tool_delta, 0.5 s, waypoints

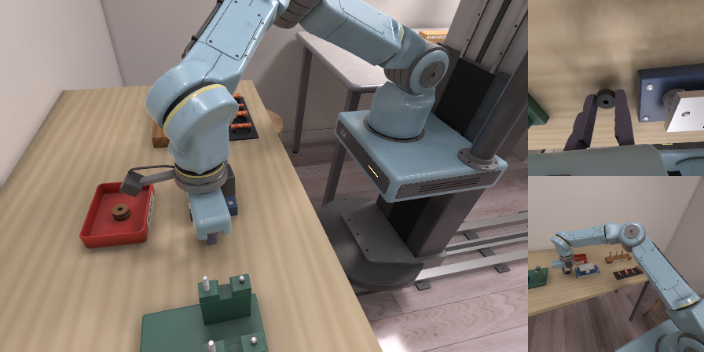R -74 358 311, -1 100 0, -33 0 94, 24. Base. Camera 384, 2 64 77, 100 -4 0

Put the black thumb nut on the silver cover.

R503554440500499500490 B500500500
